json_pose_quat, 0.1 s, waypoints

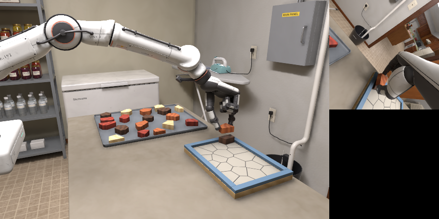R 920 -127 929, 2 -33 -95, 100 7 -1, 24, tips 21 34 177, 21 97 178, 9 63 90, -15 60 81, -31 59 73. Base. Camera 382 -844 1283, 35 88 -32, 93 -38 -2
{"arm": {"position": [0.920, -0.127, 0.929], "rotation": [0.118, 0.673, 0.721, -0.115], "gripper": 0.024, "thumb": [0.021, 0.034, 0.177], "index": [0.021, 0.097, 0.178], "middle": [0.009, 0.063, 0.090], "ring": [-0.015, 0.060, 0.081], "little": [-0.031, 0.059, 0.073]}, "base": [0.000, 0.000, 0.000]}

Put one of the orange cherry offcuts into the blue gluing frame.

{"arm": {"position": [0.923, -0.174, 0.925], "rotation": [0.112, 0.736, 0.654, -0.131], "gripper": 0.009, "thumb": [0.022, 0.041, 0.175], "index": [0.022, 0.091, 0.177], "little": [-0.030, 0.059, 0.073]}, "base": [0.000, 0.000, -0.001]}
